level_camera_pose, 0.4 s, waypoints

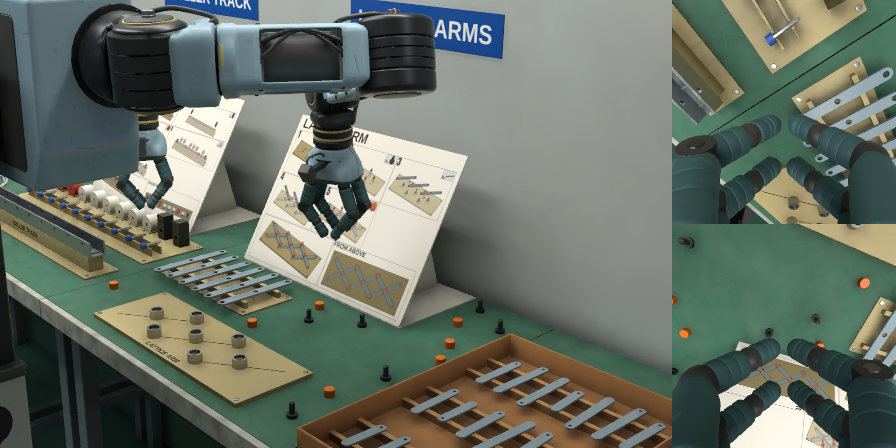R 2 481 1405, 3 100 6, -88 0 48, 4, tips 19 -10 129, 19 10 128, -19 10 128, -19 -10 128. L -343 526 1675, 1 100 -8, 99 0 13, 4, tips 19 11 129, 19 -10 128, -19 -10 128, -19 10 128. Base. Camera 662, 0 32 95, 100 -1 0
R501620601503600506412500548004t500500500i500500500m500500500r500500500 L414631669501600492599500513004t500500500i500500500m500500500r500500500 B500500500

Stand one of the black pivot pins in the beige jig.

R492641614503600510406500535014t500495502i500505503m500505503r500495503 L404634668507599490582500557015t500505502i500494503m500494503r500506503
